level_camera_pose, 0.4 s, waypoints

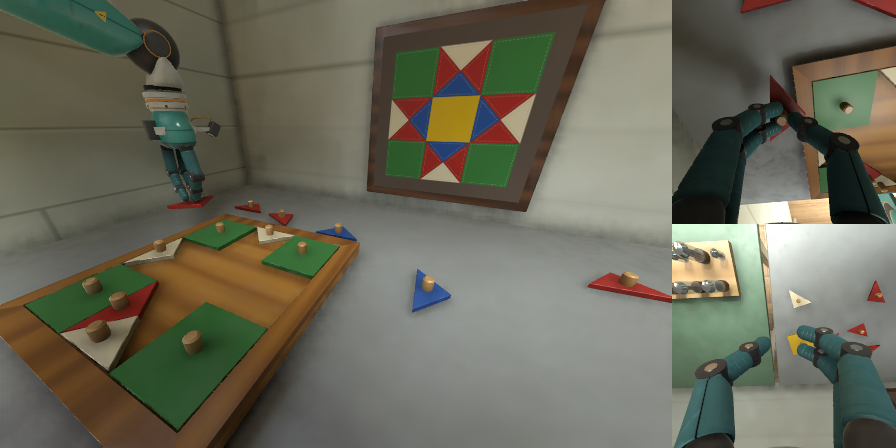R 606 -88 -86, 0 100 -1, -90 0 44, 28, tips 0 -23 145, 12 22 147, -12 22 147. L -289 128 437, 0 100 1, 79 0 -62, 4, tips 0 12 145, 12 -9 147, -12 -9 147. Base. Camera 209, 0 41 91, 100 0 0
R651478228500600499410500544028t500500500i500500500m500500500 L428532359500600501579500438004t500500500i500500500m500500500 B500500500

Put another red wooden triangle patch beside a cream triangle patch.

R651478229500600500410500544029t500499500 L449531345500600500586500450000t500497499i500503499m500503499
